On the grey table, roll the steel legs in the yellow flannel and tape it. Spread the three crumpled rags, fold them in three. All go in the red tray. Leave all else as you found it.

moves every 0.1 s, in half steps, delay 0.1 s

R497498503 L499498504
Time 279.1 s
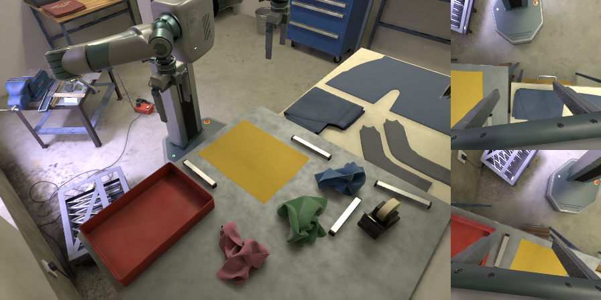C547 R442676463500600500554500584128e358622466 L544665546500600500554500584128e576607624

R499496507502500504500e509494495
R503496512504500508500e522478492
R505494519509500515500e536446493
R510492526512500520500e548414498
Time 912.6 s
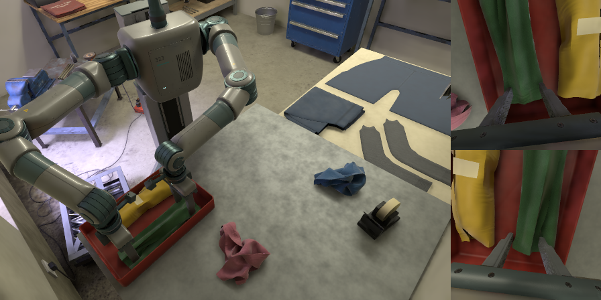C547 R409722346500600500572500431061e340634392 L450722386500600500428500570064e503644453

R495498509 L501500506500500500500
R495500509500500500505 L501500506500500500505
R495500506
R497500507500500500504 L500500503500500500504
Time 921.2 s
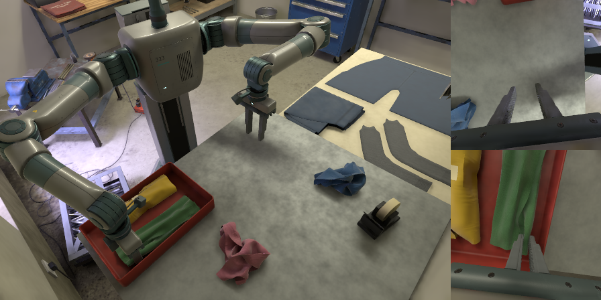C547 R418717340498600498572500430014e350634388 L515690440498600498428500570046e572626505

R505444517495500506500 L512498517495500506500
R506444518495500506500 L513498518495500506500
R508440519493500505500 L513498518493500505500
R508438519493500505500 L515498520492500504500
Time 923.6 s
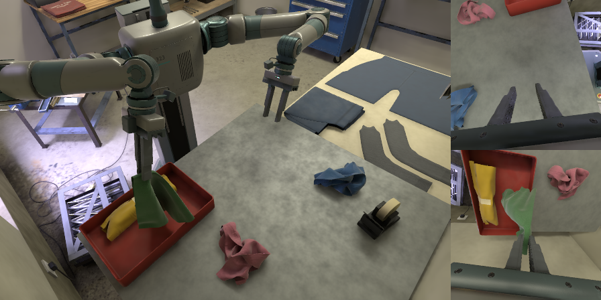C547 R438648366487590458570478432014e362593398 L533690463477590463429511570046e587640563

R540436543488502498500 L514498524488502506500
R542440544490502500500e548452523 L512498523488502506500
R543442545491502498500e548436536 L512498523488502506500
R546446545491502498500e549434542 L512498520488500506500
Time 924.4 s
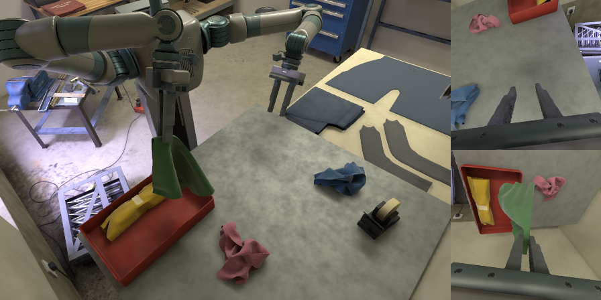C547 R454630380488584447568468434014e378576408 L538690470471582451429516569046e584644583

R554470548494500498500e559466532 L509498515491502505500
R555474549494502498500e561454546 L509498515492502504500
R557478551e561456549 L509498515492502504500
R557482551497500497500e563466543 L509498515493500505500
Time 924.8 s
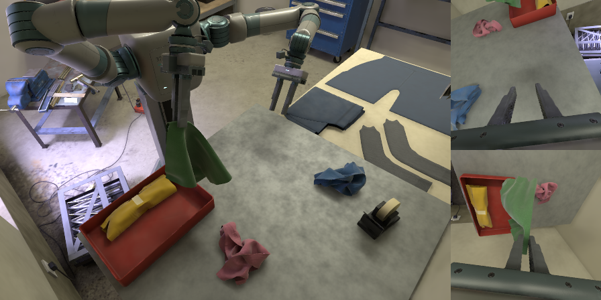C547 R463626387488582445567466434014e385571413 L539690472468579448430517569046e583645588

R558486552497500497500 L507498513493500505500
R560492550497500497500 L508498512495502503500
R561494552497500497500 L507498511495502503500
R562498550497500497500 L508498509495502503500
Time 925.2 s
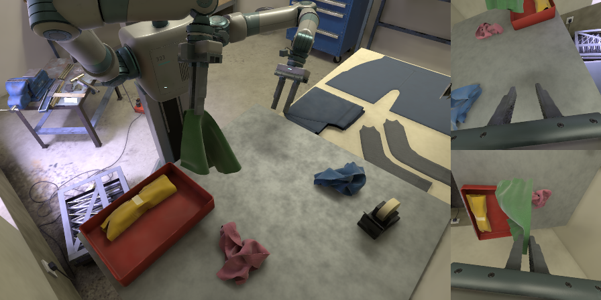C547 R473624396488581443567464435014e395566419 L541690474466576445429518569046e581645594

R564500551495500496500 L507498511493502505500
R566502553 L508498509
R566502553497500497500e574494539 L507498511493500505500
R566504553497500497500 L508498509493500502500
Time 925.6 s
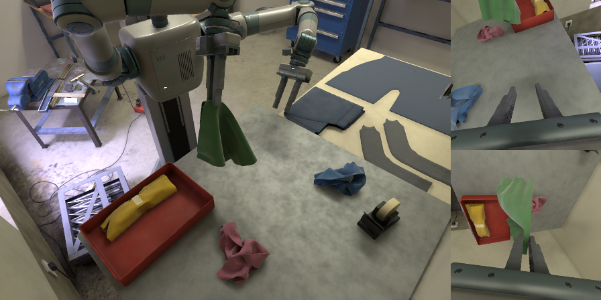C547 R485624404489580441566462435014e407564424 L543690476463574443430518569046e580646598

R566506553497500497500 L505498509492502504500
R563506553495500496500 L505496509493502502500
R555506544 L505498507495502503500
R542504534 L503496505
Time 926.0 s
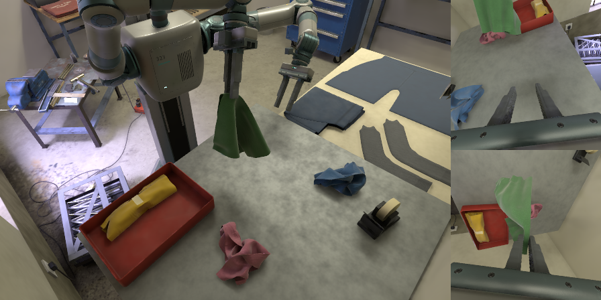C547 R496625412490579440565460436014e419564431 L545690477461570440430519568046e578645601

R524502522498500499500
hold
hold
L497498500
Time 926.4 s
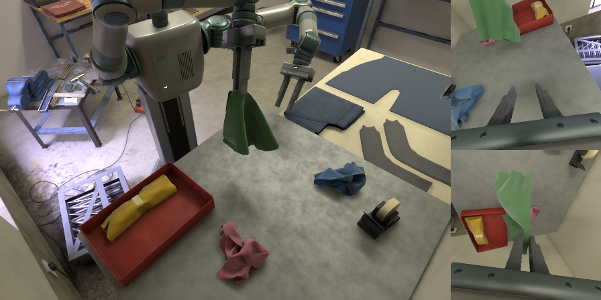C547 R501626416490579439565459436014e425565434 L545690478461569440430520569046e577645603

hold
hold
R497498500
hold
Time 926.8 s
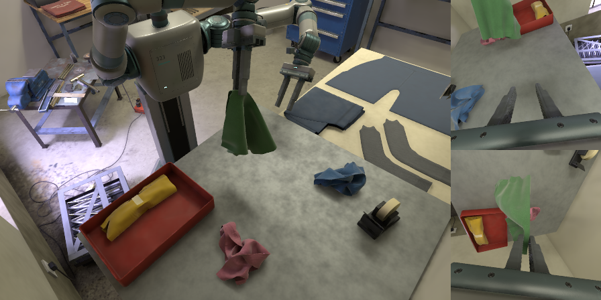C547 R501626416490579439565459436014e425565434 L545690478461570440430520569046e577645603

R494498498 L494498498
hold
R494498498
L496498499
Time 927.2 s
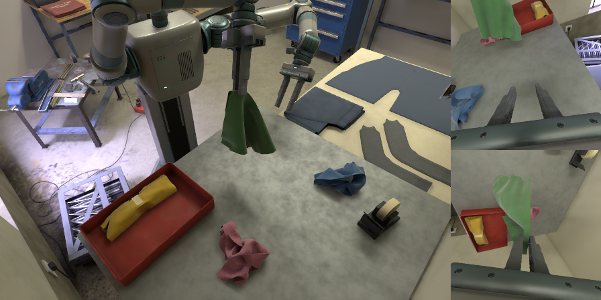C547 R501626415490579439565459436014e425565434 L545690477461570440430520569046e577646602

hold
hold
hold
hold
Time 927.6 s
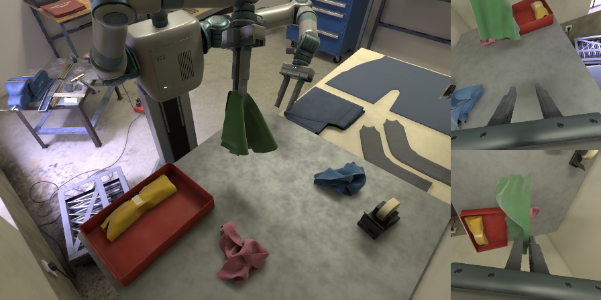C547 R501626415490579439565459436014e425565434 L545690477461570440430520569046e578646602

hold
hold
hold
hold
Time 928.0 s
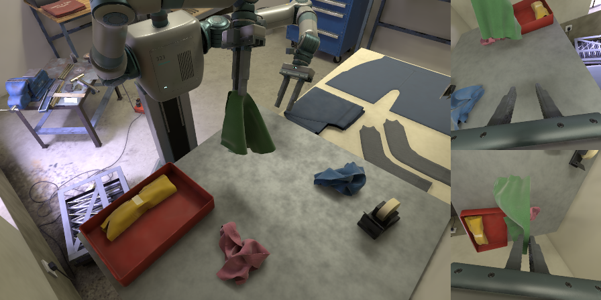C547 R501626415490579439565459436014e425565434 L545690477461570440430520569046e578646602

hold
hold
hold
hold
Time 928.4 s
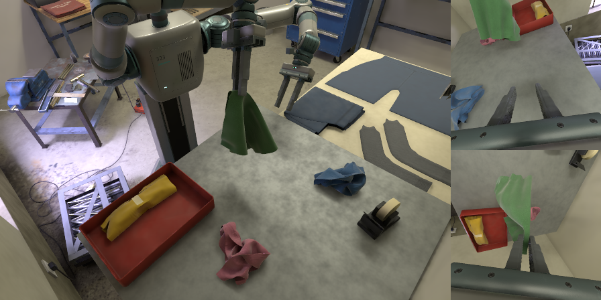C547 R501626415490579439565459436014e425565434 L545690477461570440430520569046e578646602

hold
hold
hold
hold
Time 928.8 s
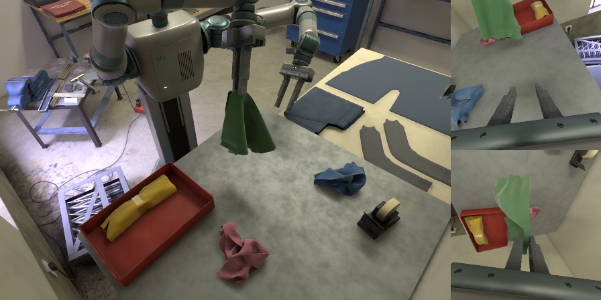C547 R501626415490579439565459436014e425565434 L545690477461570440430520569046e578646602

hold
hold
hold
hold
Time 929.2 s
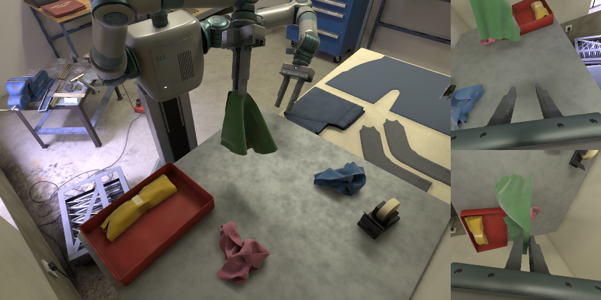C547 R501626415490579439565459436014e425565434 L545690477461570440430520569046e578646602

hold
hold
hold
hold
